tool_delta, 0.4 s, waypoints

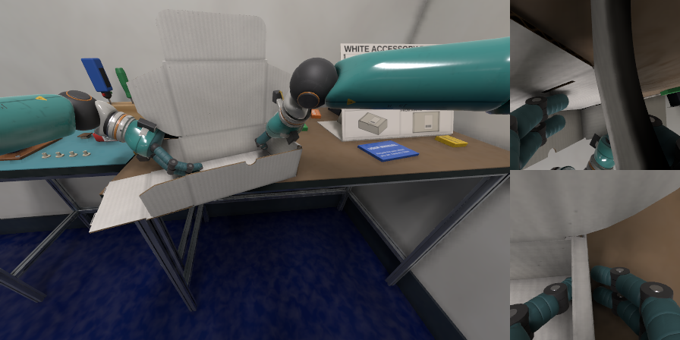R 50 219 447, -18 75 63, 93 -8 35, 10, tips 0 -22 145, 12 4 146, -12 5 146. L -139 210 361, 86 49 10, 4 -27 96, 56, tips 0 38 146, 12 -33 146, -12 -37 147. Base. Head -6 35. Camera 1043, 0 57 82, 100 0 0

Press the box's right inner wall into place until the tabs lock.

R480498518496504502490t500505499m500500500 L512494512500501502515t500498500i500467499m500500500 B500500500
